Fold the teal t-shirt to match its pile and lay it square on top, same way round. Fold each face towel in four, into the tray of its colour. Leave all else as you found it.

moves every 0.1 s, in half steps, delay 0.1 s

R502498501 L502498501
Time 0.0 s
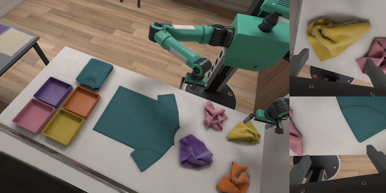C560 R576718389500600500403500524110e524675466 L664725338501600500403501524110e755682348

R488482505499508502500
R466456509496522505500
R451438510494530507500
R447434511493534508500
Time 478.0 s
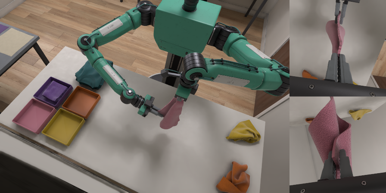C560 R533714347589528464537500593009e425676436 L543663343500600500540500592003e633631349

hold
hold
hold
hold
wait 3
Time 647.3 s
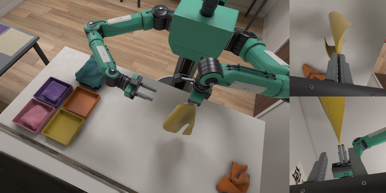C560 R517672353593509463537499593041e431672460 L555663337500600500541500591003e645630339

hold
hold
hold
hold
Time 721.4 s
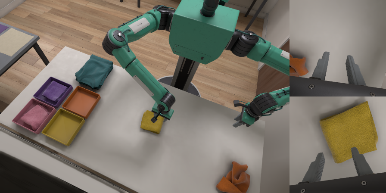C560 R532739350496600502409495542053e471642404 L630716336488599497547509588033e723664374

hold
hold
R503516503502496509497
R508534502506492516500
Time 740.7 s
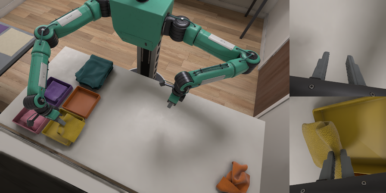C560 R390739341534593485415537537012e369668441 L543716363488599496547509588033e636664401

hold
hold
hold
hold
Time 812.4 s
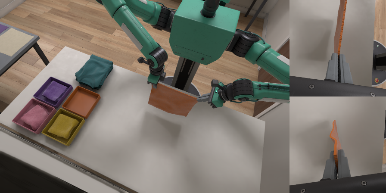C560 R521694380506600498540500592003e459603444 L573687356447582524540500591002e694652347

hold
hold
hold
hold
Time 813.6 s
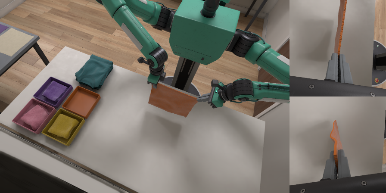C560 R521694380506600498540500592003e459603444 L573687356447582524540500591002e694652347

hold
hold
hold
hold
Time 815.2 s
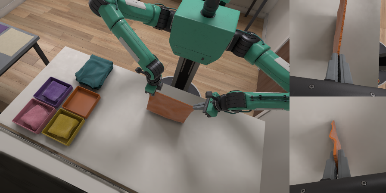C560 R518707373508600502540495592003e456614434 L570699349449582527540495591002e690658344

R485534466507500498500 L486534464505500497500e473510486
R482538461507500498500 L483538458506500495500
R480540463506500495500 L481540457506500495500
R482536463506500495500 L481536459505500497500
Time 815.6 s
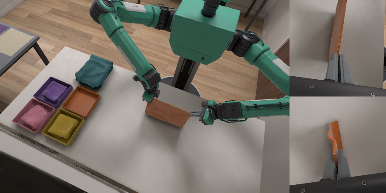C560 R515714366509599507540490591003e457621428 L567706341450581530540490591002e684661341

R482536463506502495500 L484536462505500497500
R484538464505500497500 L485536460506500495500
R482538463505500497500 L483538458506500495500
R482538461507500498500 L483538458506500495500e460518486
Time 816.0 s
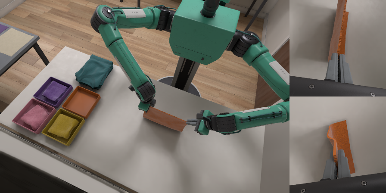C560 R511723357512599511540485590003e458628421 L562715332452581535540485590002e678665339

R482538461507500496500 L483538459505502497500e458512486
R482538463506500495500e514544467 L483536459505500497500e456516487
R481538465505500497500 L483536459506500495500
R482530463502500499500 L484530462
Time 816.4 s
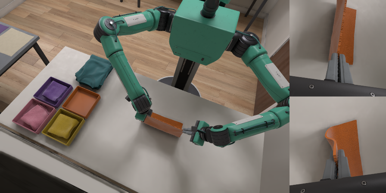C560 R508730349514598516540480590003e461636414 L559722324453580538539480590002e670669336

R483532466502500499500 L486532462501500498500
R482528463 L484528462501500498500
R484528464502500499500 L484526462
R482528463 L484526462501500498500
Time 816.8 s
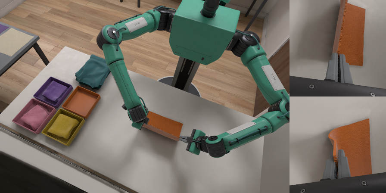C560 R504736341514597518540478589003e464643409 L555729316455580540539478589002e662673335

R481528465501500498500 L486528464502500499500
R483528466501500498500 L486528464e450514493
R483528466 L484528462501500498500
R483528466502500499500 L484528462
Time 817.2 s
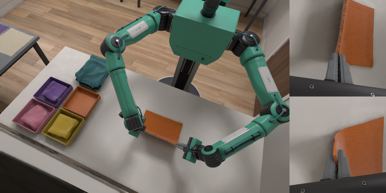C560 R501742333515597520539476589003e468651404 L552735308455579541539476589002e654676334

R481528465 L486528464501500498500
R482528463 L486528462501502498500
R483526466501500498500 L487526465501502498500
R489518480 L492516479501500498500
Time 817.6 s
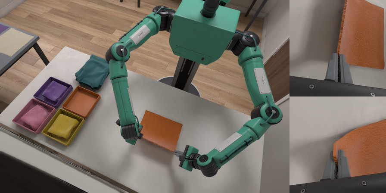C560 R497749325516596521539474588003e474660399 L548742299456579543540474588002e644680334

hold
hold
hold
hold
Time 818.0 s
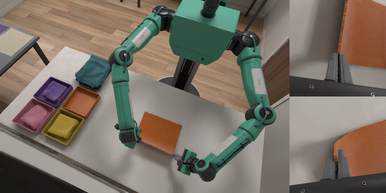C560 R497750324516596521539474588003e475661398 L547743298456579543539474588002e642681334

hold
R500490508496498501500 L504488507496500501500
R504480516491498503500 L508478517491500503500
R504474520488500505500 L510472522489502503500e535480500
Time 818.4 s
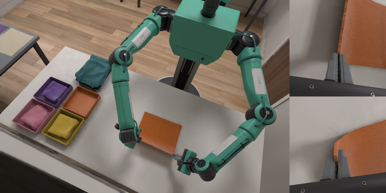C560 R497749324516597519539476589003e472658400 L548742299455579541539476589002e646680334

R506476521491500503500e483466516 L510474522489502503500e532480499
R503478518491500503500 L511474520489500503500
R503480518490500505500 L511476520488500505500
R504482520488500505500 L512480524488502505500
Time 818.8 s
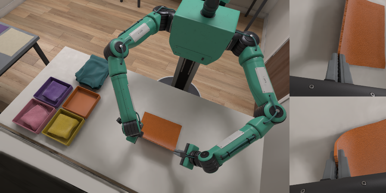C560 R498744328511599511540485590003e468649404 L550736304452581534540485591002e655676334

R507486525486500504500e474482524 L512484529486502504500
R507488527484500506500e466492530 L514486529486500506500
R507490527484500506500 L512486531484500506500
R507488525484500506500 L512486531484500506500
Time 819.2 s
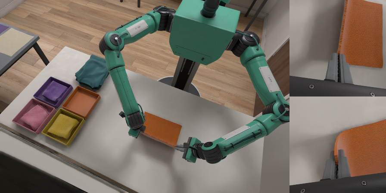C560 R500742333508600503540494591003e462645410 L552734309449581527540494591002e664674335

R509488526486500506500 L514488529484502506500
R509494526486500506500e481492522 L516494530486502506500
R509502528484500506500e475506522 L514500531486500506500e532492505
R507504527484500506500e479502521 L514502531484500506500
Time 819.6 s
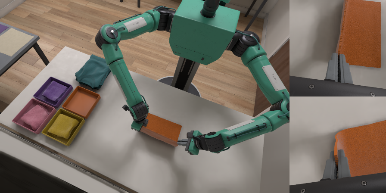C560 R502740338503600492540506591003e458642415 L554733315445581519540506591002e671672337

R509502528484500506500e487494515 L514502531484500506500
R510502528486500506500e485500516 L514502531484500506500
R509504528485500508500e480512517 L514502531484500506500
R507512527483500508500e483516514 L516510532482500505500
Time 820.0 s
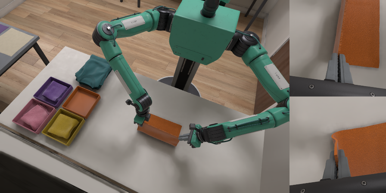C560 R504741343499598482540517590003e455641419 L557733321441580510539518590002e678671339

R508518529481498507500e481522515 L513518533480500504500
R508520529481498509500e478532517 L515522534478500504500
R508520529481500509500e481530513 L515520534478500504500
R509522528481500509500 L515522534480500504500
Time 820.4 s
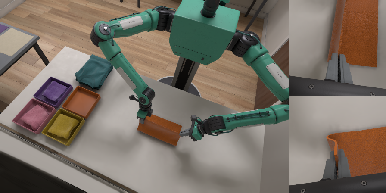C560 R506745349492594467538533586003e451646422 L559738329438578497538533586002e683671341

R509520528481500509500 L515520534480498504500
R509522528481500507500 L516522532480498504500
R509520528481500507500 L514522529479498502500
R509522528483500508500 L512522529480498503500
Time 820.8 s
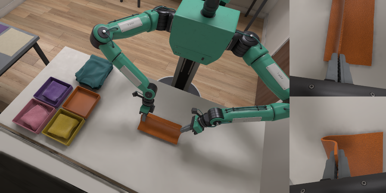C560 R508749354488589457536545582003e449651422 L562742334435575488536545582002e687676344

R507522525483500508500 L513522527480498503500
R507522525483500508500 L513522527480498503500
R507520525483500508500 L513522527481496501500
R504518520486500506500 L512518522483496501500
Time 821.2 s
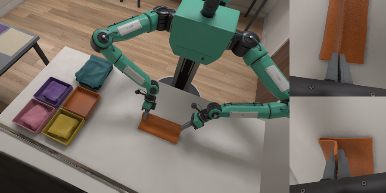C560 R510753358483583446533556576003e449659422 L564747340434571477534556576002e690685347

R504516516490498505500 L510516515485496500500
R502514513493498504500 L509514513487496500500
R502512513493500504500 L507512512490496499500
L506506508492498500500
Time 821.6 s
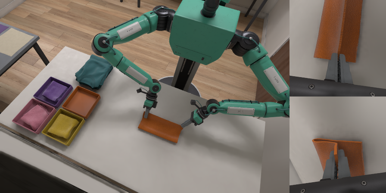C560 R511756361481578440531562572003e449664422 L566750344433568469531563571002e691691349

R498504506498500501500 L503502503
hold
hold
R499498504 L504504501
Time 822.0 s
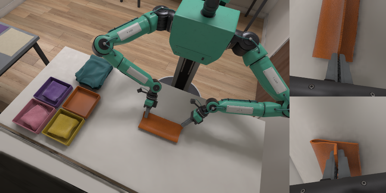C560 R511757361480577439531564570003e449664422 L566751344433567468531564570002e692691350

L505510504
L505514504
R499498504500500500515 L503512503499498498516
R499496504
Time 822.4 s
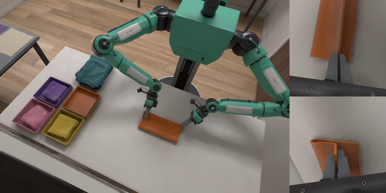C560 R511757361480577439531564570003e449664422 L566753345433567468531564570002e692693350

R499492504e498490499
L503494503
R501494504 L507490504
R503492509 L508488507
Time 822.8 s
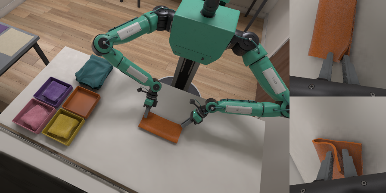C560 R511756362480577439531564570018e449663422 L567753345434568467531564570018e692693350

R506488516 L510486509
R508488521 L511486512
R508488521 L513486512
R508488521 L513486512
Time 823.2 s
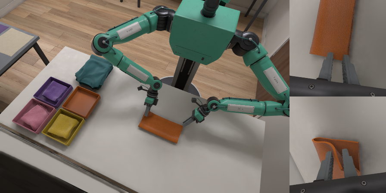C560 R512753365480577439531564570018e448662423 L570751347434568467531564570018e695691351

R506488521 L513484512
R508484523 L515482513
R509480528e502490501 L519480514
R510478530 L520478516
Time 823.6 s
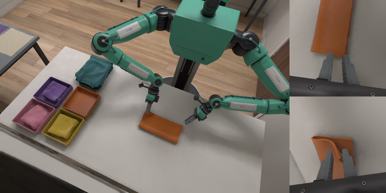C560 R514751369480577439531564571018e447661424 L572748349434568467531564570018e698689353

R510480528 L520478516
R509480528 L519480514
R510480524500498500503 L519478514500500500504
R512480510508488500500 L524476511504500495500
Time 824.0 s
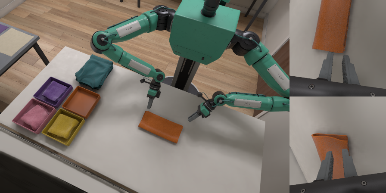C560 R516747375480577439531564571020e447660425 L577743352434568467531564570020e703686355

R515480492516478503500e496462505 L529474509510500488505
R516478482518474501500e501456504 L530474503512500487500e511450497
R516478482518472501504 L529474502513500485504e511454497
R515476484520472502500 L529472502511500484500
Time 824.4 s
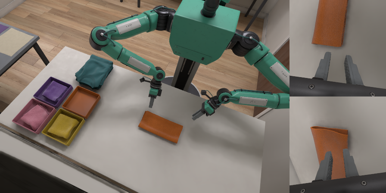C560 R519743373488583445518556581025e447651426 L583738353440574472535557574031e706677356

R515478484520472502503 L530474505511502484505
R517476484518472501500 L530474505513502485500
R515476484518470501500e514462496 L530474505513500485504
R515478484520470502500e514464494 L530472505513500485500
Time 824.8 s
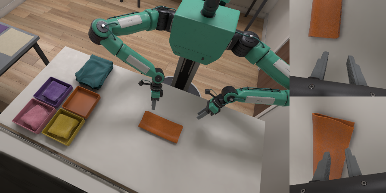C560 R523738369498590457496543590028e450640425 L590732354449584480542544579040e709671357

R513478485520472502505 L530472505511500484505
R515476486520472502500 L530472505511500484500
R515476484520472502503 L530472505512500487505
R513476485518472501500 L530472505512500487500
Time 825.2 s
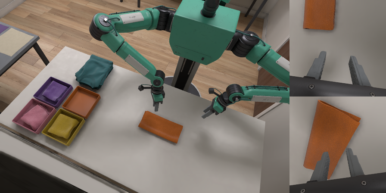C560 R526733365504596472477529593036e455633422 L596726354459590487546533582050e711666359

R515478484518470501500 L530472503511500484505
R523490480515470505500e530494469 L533476495508498486500
R533502474513470506500e543502454 L536482486506498487504
R538506472510468509500 L539484480503498488500
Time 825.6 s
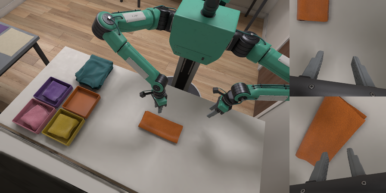C560 R530731360506599484456517588036e461631416 L603722353468594493548523584059e714663361

R540506470510468509503 L539484480501498490506
R538506472510468509500 L537482482501498490500
R538506472510468507500 L537482482502498488504
R538506472508470507500 L537482482502496488500
